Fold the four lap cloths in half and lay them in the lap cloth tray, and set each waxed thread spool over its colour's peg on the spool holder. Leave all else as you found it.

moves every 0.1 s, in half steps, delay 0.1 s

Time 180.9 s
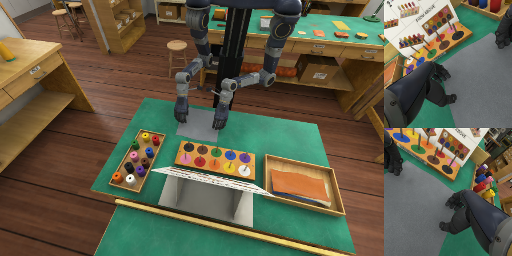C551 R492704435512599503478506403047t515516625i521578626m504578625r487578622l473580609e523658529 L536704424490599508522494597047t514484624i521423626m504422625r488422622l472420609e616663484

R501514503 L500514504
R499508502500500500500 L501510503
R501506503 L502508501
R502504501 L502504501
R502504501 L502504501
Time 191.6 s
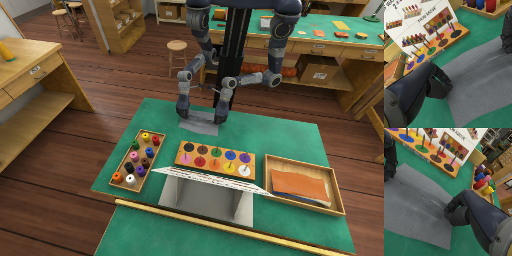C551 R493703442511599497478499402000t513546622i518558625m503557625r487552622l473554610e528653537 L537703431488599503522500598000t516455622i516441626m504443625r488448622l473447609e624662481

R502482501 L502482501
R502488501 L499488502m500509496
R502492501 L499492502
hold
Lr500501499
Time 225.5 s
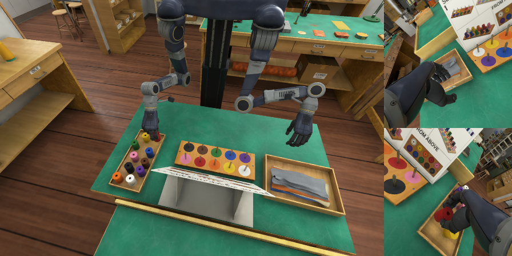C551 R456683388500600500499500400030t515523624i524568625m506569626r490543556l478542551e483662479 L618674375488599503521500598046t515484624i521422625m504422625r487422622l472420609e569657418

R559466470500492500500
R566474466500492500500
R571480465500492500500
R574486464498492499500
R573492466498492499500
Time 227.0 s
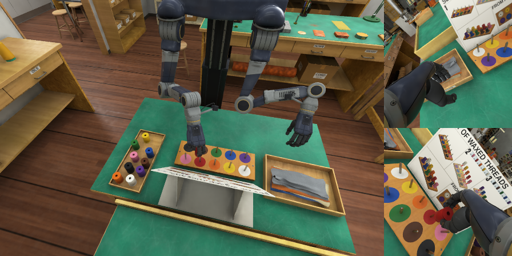C551 R510678361500600500521500402030t515523624i524568625m506569626r490543556l478542551e466659448 L618674375488599503521500598046t515484624i521422625m504422625r487422622l472420609e569657418

R508502498
R502500501498498499500
Rm500493497
hold
hold
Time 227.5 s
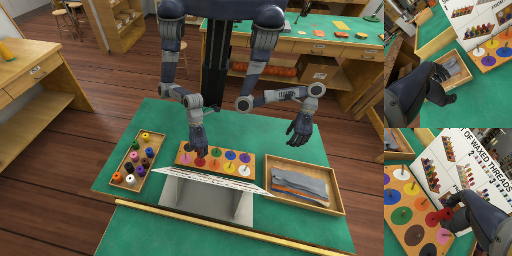C551 R512679361500600499522499402030t516523624i524567625m507568625r490543556l478542551e466659447 L618674375488599503521500598046t515484624i521422625m504422625r487422622l472420609e569657418

R497500501
R497502501
R496506502
R496508502
R499508502
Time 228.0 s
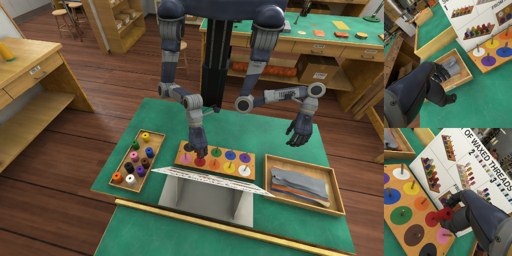C551 R512680361500600500522500402030t516523624i524567625m507568625r490543556l478542551e466659447 L618674375488599503521500598046t515484624i521422625m504422625r487422622l472420609e569657418

R499508502
R499510502
R498512503
R498512503
R499510502
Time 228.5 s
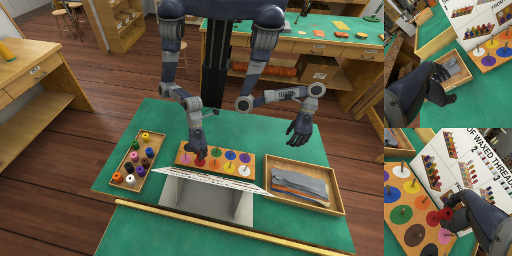C551 R511684361500600499522499402030t516523624i524567625m507568625r490543556l478542551e467659449 L618674375488599503521500598046t515484624i521422625m504422625r487422622l472420609e569657418

hold
hold
hold
R501504503
R501510503
R499516502
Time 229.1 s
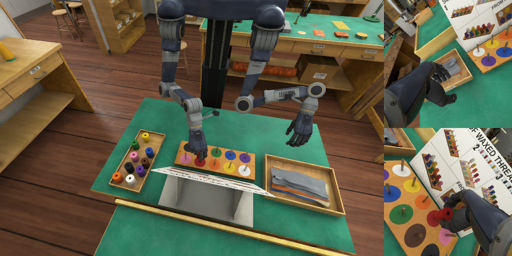C551 R512686361500600499522499402030t516523624i524567625m507568625r490543556l478542551e467660450 L618674375488599503521500598046t515484624i521422625m504422625r487422622l472420609e569657418

R499520502
R498522503
R499522502
R499520502
R501518503
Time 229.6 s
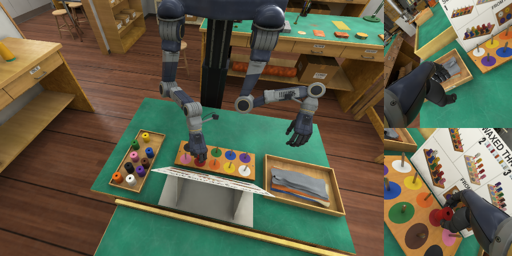C551 R512691360500600499522499402030t516523624i524567625m507568625r490543556l478542551e467660452 L618674375488599503521500598046t515484624i521422625m504422625r487422622l472420609e569657418

R499516502
R499512502
R498506503
R499502502
R499500502
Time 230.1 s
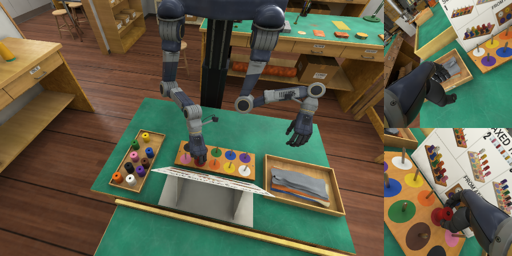C551 R512695360500600500522500402030t516523624i524567625m507568625r490543556l478542551e468661453 L618674375488599503521500598046t515484624i521422625m504422625r487422622l472420609e569657418

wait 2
Rt500509498i499496499m499495498
Rt500503500i500499500m500498500
Rt500499500i500501500m500501500
Rt500498500i500502500m501502500
Rt500497500i500504500m500503500
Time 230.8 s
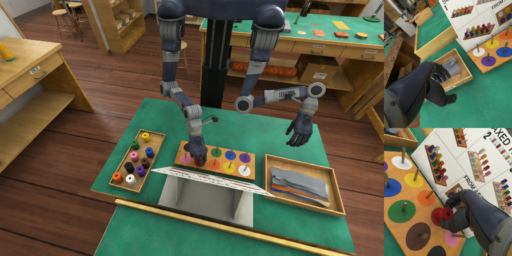C551 R512695360500600499522499402034t516521625i524569626m506570625r490543556l478542551e468661453 L618674375488599503521500598046t515484624i521422625m504422625r487422622l472420609e569657418

Rt500496500i500505500m500504500
Rt500493500i500510500m500509500r500498503l501498502
Rt500495500i500508500r500497504l500499503
Rr500498506l501498506
Rl500499504
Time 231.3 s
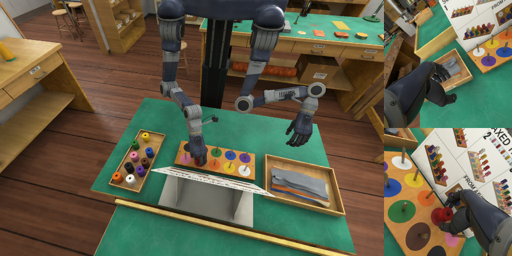C551 R512695360500600499522499402049t515514625i524579626m507579625r490541559l478541553e468661453 L618674375488599503521500598046t515484624i521422625m504422625r487422622l472420609e569657418

hold
Rr500500502l500500502
Rr500500502
Rr500500502l500500502
Rr500500502
R499496502
R499486502
R498474503
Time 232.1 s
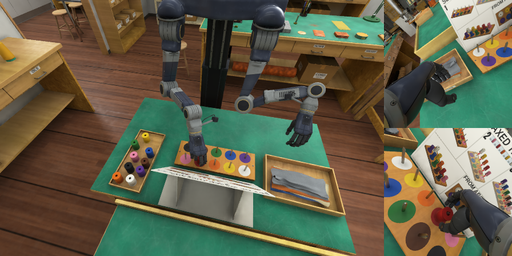C551 R512695360500600499522499402051t515514625i524579626m507580625r490540565l478540559e468661453 L618674375488599503521500598046t515484624i521422625m504422625r487422622l472420609e569657418

R492462507
R482454511500502500500
R460460521
R438472531502502501500
R429484535
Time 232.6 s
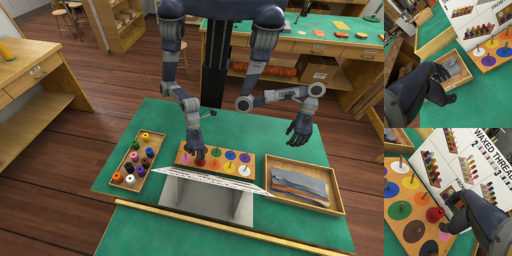C551 R505685364500600499521499402051t515514625i524579626m507580625r490540566l478540559e468661457 L618674375488599503521500598046t515484624i521422625m504422625r487422622l472420609e569657418

R428494537500502500500
R425498537
R423498536500502500500
R422498538502504501500
R422498538
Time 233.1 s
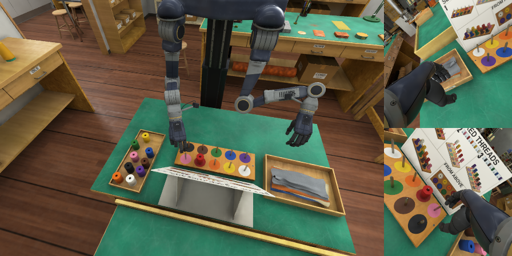C551 R484683374500600499519499402051t515514625i524579626m507580625r490540566l478540559e474663471 L618674375488599503521500598046t515484624i521422625m504422625r487422622l472420609e569657418

R423500536500502500500
R425502537500502500500
R425504537500504500500
R425506537
R425510537502502501500
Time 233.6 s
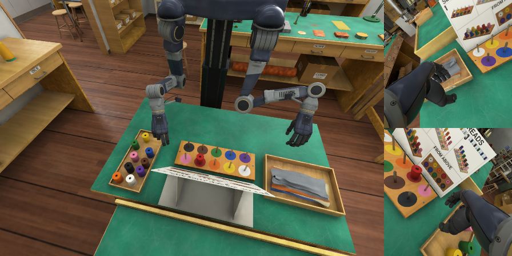C551 R463684384500600499516499401051t515514625i524579626m507580625r490540566l478540559e480663476 L618674375488599503521500598046t515484624i521422625m504422625r487422622l472420609e569657418

R426512536502502501500
R429516535500504500500
R429518535
R433530533
R440538528
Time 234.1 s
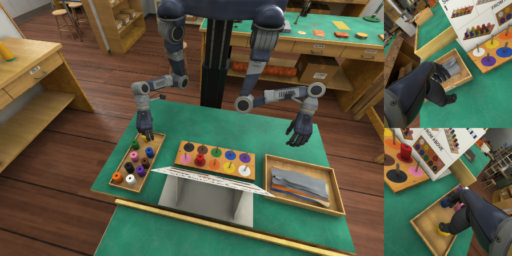C551 R445687392500600499514499401051t515514625i524579626m507580625r490540566l478540559e481663475 L618674375488599503521500598046t515484624i521422625m504422625r487422622l472420609e569657418

R465536517502502501500
R490530506
R499524502
R501518503
R501512503
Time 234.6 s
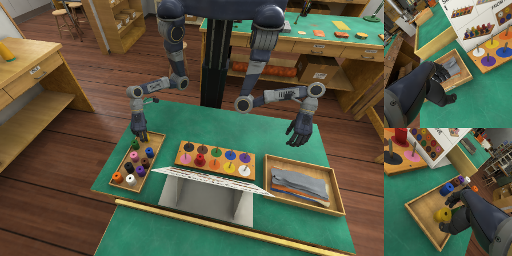C551 R436697396500600500513500401051t515514625i524579626m507580625r490540566l478540559e482663474 L618674375488599503521500598046t515484624i521422625m504422625r487422622l472420609e569657418

R499506502
hold
hold
hold
Rt500505500i500495500m500495500
hold
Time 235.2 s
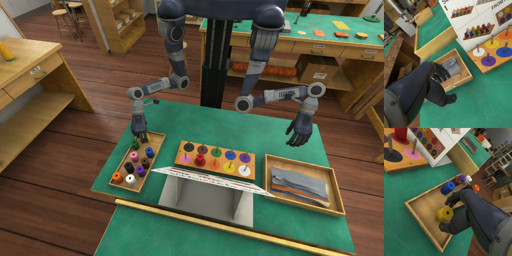C551 R436698396500600500513500401049t515515625i524579626m507579625r490540566l478540559e482663475 L618674375488599503521500598046t515484624i521422625m504422625r487422622l472420609e569657418

Rt500505500i500494500m500495500
Rt500505500i500494500m500495500
Rt500505500i500494500m500495500
Rt499505500i500494500m500495500
Rt499505500i500494500m500495500
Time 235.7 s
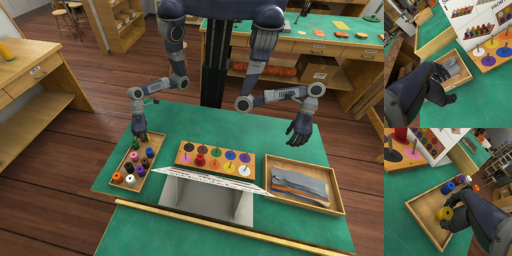C551 R436698396500600500513500401033t515522625i524570626m507570626r490540566l478540559e482663475 L618674375488599503521500598046t515484624i521422625m504422625r487422622l472420609e569657418

Rt500501500i500498500m500499500
Rt501506499i499497499m499498499
Rt501511497i499496498m499496498r500500497l501500498
Rt501514497i499494498m500495498
Rm500495498r500500497l501501497
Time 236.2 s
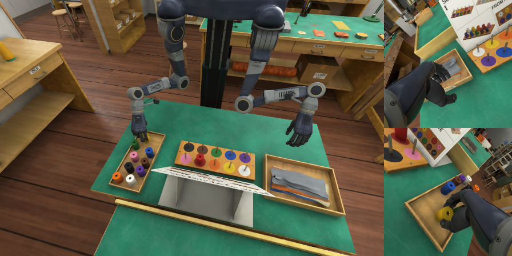C551 R436698396500600500513500401031t515523624i524568625m506569625r490540564l479540557e482663475 L618674375488599503521500598046t515484624i521422625m504422625r487422622l472420609e569657418

Ri499493498m500494498r500500497
Rl500500498
Ri499493499r500500497l500500498
hold
Rr500501497l500501498
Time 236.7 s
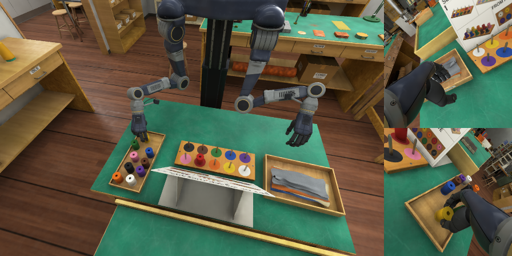C551 R436698396500600500513500401031t515523625i524568625m506569625r490540560l479540554e482663475 L618674375488599503521500598046t515484624i521422625m504422625r487422622l472420609e569657418

R502492501
R502480501
R501466503r499501498l500501498
R499450502
R507440500
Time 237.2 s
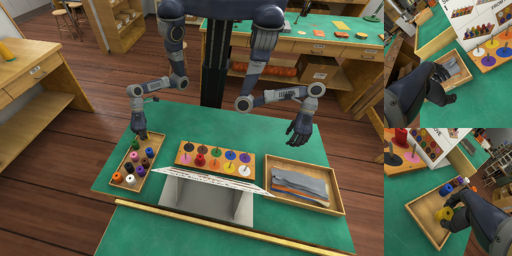C551 R436691396500600500513500401030t515523625i524568626m506569625r490542557l478542552e480663474 L618674375488599503521500598046t515484624i521422625m504422625r487422622l472420609e569657418

R519432495499498502500r500501499
R538438487500498504500
R556454479501498503500
R570472476500496500500
R575484474
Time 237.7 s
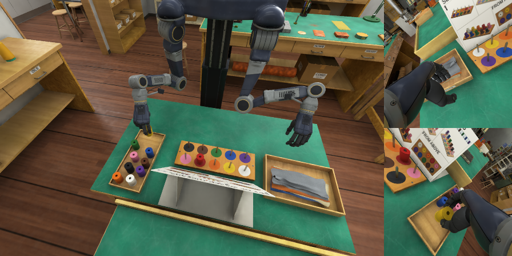C551 R446678392498600500514500401030t515523625i524568626m506569625r490542556l478542551e478663473 L618674375488599503521500598046t515484624i521422625m504422625r487422622l472420609e569657418

R576492473498496499500
R576496473498496499500
R576498473500496500500
R576498473500496500500
R576498473498496499500
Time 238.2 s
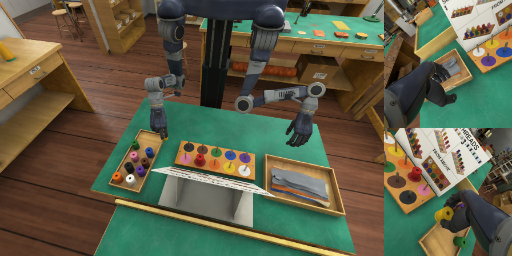C551 R468676384497600500518500402030t515523625i524568626m506569625r490542556l478542551e477663474 L618674375488599503521500598046t515484624i521422625m504422625r487422622l472420609e569657418

R575500474498496499500
R575498474500496500500
R576498473500496500500e470498464
R576498473499496497500
R573498473
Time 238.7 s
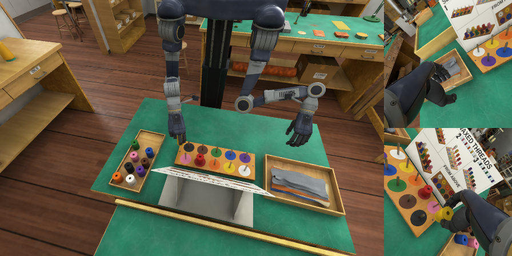C551 R491676375498600500522500402030t515523625i524568626m506569625r490542556l478542551e470663466 L618674375488599503521500598046t515484624i521422625m504422625r487422622l472420609e569657418

R576498473500496500500
R576498473500496500500
R576498473498496499500
R576498473498496499500
R575498474498496499500
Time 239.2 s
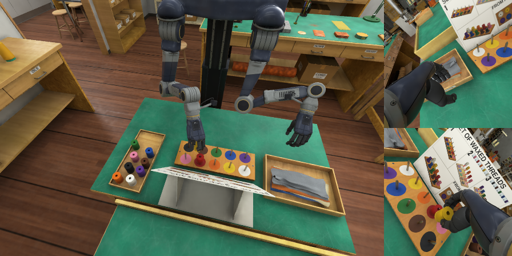C551 R513676366498600500525501403030t515523625i524568626m506569625r490542556l478542551e467659449 L618674375488599503521500598046t515484624i521422625m504422625r487422622l472420609e569657418

R575498474498496499500
R573498473498496499500
R573498473
R573500473500496500500e523468440
R573500473e529466443
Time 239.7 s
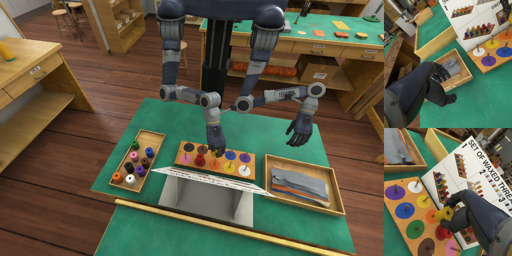C551 R532676359498600500528500404030t515523625i524568626m506569625r490542556l478542551e471654435 L618674375488599503521500598046t515484624i521422625m504422625r487422622l472420609e569657418

R567504476499498497500e532472456
R555510481
R538510487
R525506493
R514502496
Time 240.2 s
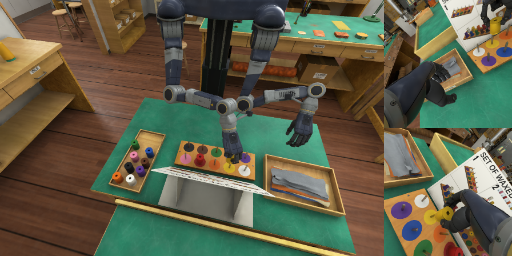C551 R548679353498600500530500404030t515523625i524568626m506569625r490542556l478542551e479647423 L618674375488599503521500598046t515484624i521422625m504422625r487422622l472420609e569657418

hold
hold
R498500503
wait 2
R498500503
R498504503
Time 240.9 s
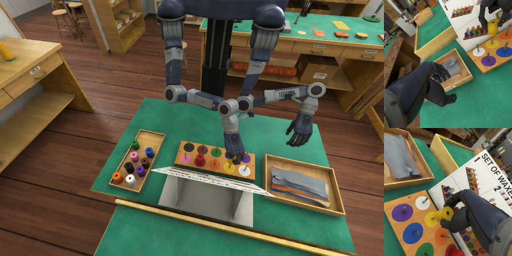C551 R549679352498600500530500404030t515523625i524568626m506569625r490542556l478542551e480647423 L618674375488599503521500598046t515484624i521422625m504422625r487422622l472420609e569657418

R499506502
R499508502
R499510502
R499512502
R498514503
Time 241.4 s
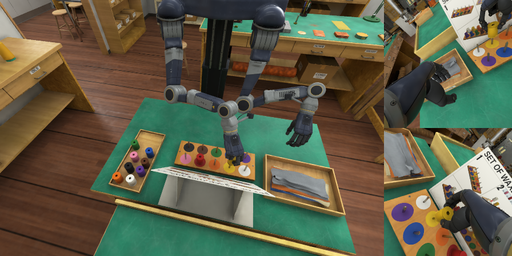C551 R549682352498600500530500404030t515523625i524568626m506569625r490542556l478542551e480647424 L618674375488599503521500598046t515484624i521422625m504422625r487422622l472420609e569657418

R498516503
R499520502
R499524502
R498526503
R498528503
